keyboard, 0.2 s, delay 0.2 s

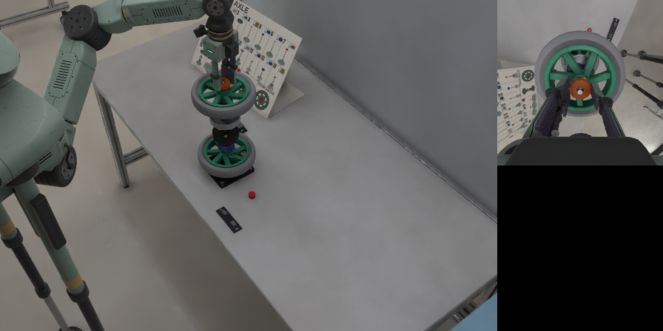R -74 974 1177, 0 100 0, -62 0 -78, 36. Base. Camera 1334, 0 75 66, 100 0 0

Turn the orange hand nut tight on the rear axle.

> e23 x8
